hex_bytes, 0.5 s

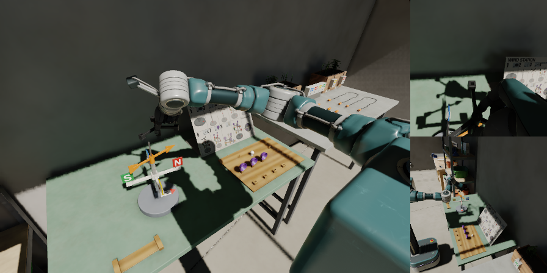R -153 344 553, -36 93 2, 2 -1 100, 4, tips 15 33 124, 16 61 125, 7 45 65, -10 42 58, -22 41 52. Base. Camera 683, 1 56 83, 100 -2 0

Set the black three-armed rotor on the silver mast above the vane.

9436F88E0800800800FFF800800800800800800800800800800800800800800800800800800
